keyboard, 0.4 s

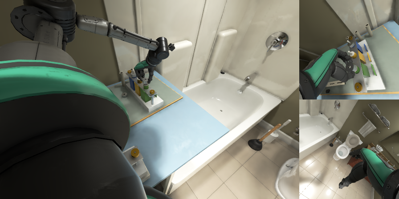R 584 43 -138, 0 100 0, 76 0 65, 96, tips 15 -12 123, 21 106 124, 4 106 125, -13 107 122, -28 104 102. L -31 370 550, -3 100 -1, 76 1 -66, 28, tips 15 -24 124, 24 -67 125, 6 -67 125, -11 -43 56, -22 -42 51. Base. Head 50 42. Camera 555, -2 69 73, 100 2 0

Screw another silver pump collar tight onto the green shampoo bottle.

L> a1 f7 x15
